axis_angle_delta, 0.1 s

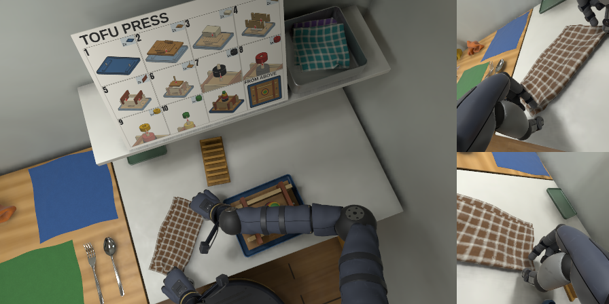R 519 -67 34, 0 0 -100, 86 51 0, 7, tips 15 31 124, 15 62 125, 6 44 73, -10 41 65, -21 39 59. L 356 62 32, 7 -1 -100, -89 -45 -6, 7, tips 15 -31 124, 15 -62 125, 7 -44 73, -10 -41 66, -21 -40 59. Base. Camera 350 -78 1180, 27 -12 -96, -38 -92 1

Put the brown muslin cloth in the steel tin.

right position: 0.0 0.3 1.3; rotation: -0.47 0.87 0.17 0.1; gripper: 0.0; thumb: 0.0 0.9 -0.2; index: 0.1 -0.6 -0.2; middle: 0.0 0.0 0.0; ring: 0.0 0.0 0.0; little: 0.0 0.0 -0.1
left position: 0.3 0.1 1.3; gripper: 0.0; thumb: 0.0 -0.8 -0.2; index: 0.1 0.5 -0.1; middle: 0.0 0.0 0.0; ring: 0.0 0.0 -0.1; little: 0.0 0.1 0.0
base: 0.0 0.0 0.0
